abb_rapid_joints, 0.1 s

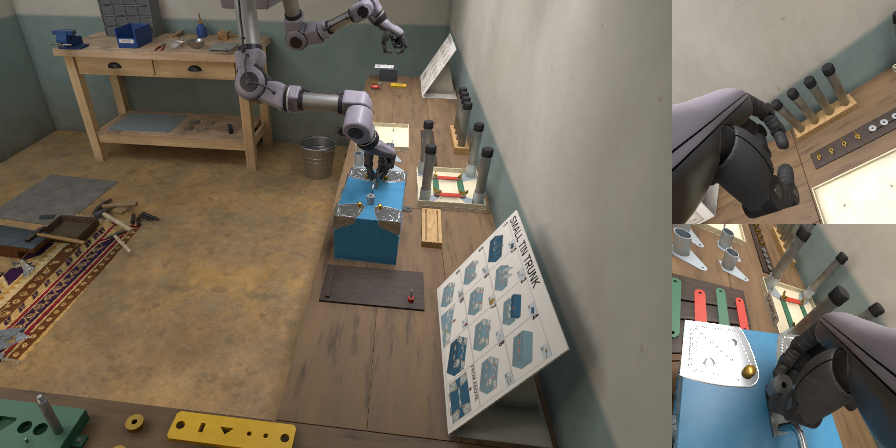R joints 3 27 85 58 -68 -60, 441 -372 970, 0 -2 -100, 63 78 -2, 15, tips 13 31 124, 22 61 124, 5 61 124, -12 41 58, -27 39 53. L joints -3 24 123 15 -79 17, 461 359 1163, 5 0 -100, -100 -8 -5, 7, tips 15 -31 108, 22 -62 109, 5 -43 74, -11 -40 66, -27 -38 59. Torso joints 717. Base. Camera 491 -1648 1623, -11 83 -55, 99 14 0
T_ROB_R: MoveAbsJ [2.5,27.1,85.3,57.5,-67.5,-59.9], vmax, fine, tool0;
T_ROB_R: g_MoveTo 15.2;
T_ROB_R: Set_thumb [13.2,31.0,123.6];
T_ROB_R: Set_index [21.7,61.3,124.4];
T_ROB_R: Set_middle [5.0,61.2,124.3];
T_ROB_R: Set_ring [-11.6,40.9,57.7];
T_ROB_R: Set_little [-27.4,38.7,53.4];
T_ROB_L: MoveAbsJ [-2.8,23.9,123.0,14.9,-79.1,17.3], vmax, fine, tool0;
T_ROB_L: g_MoveTo 7.2;
T_ROB_L: Set_thumb [15.2,-30.6,108.1];
T_ROB_L: Set_index [22.3,-62.4,109.4];
T_ROB_L: Set_middle [5.0,-43.2,74.0];
T_ROB_L: Set_ring [-11.3,-40.3,65.8];
T_ROB_L: Set_little [-27.1,-37.9,59.4];
Set_torso [716.8];
Set_base [0.0,0.0,0.0];

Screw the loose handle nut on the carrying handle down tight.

T_ROB_R: MoveAbsJ [-3.7,24.2,92.0,43.4,-55.5,-34.2], vmax, fine, tool0;
T_ROB_R: g_MoveTo 0.2;
T_ROB_R: Set_thumb [18.3,59.8,112.5];
T_ROB_R: Set_index [20.9,49.4,120.2];
T_ROB_R: Set_middle [5.0,48.3,118.8];
T_ROB_R: Set_ring [-11.4,41.1,57.3];
T_ROB_R: Set_little [-27.3,39.2,51.8];
T_ROB_L: MoveAbsJ [-2.6,23.8,122.9,14.7,-79.1,17.2], vmax, fine, tool0;
T_ROB_L: g_MoveTo 7.4;
T_ROB_L: Set_thumb [15.3,-31.3,108.1];
T_ROB_L: Set_index [22.5,-62.6,109.4];
T_ROB_L: Set_middle [5.0,-43.5,73.5];
T_ROB_L: Set_ring [-11.5,-40.2,65.3];
T_ROB_L: Set_little [-27.2,-37.9,59.5];
Set_base [0.1,0.0,0.0];
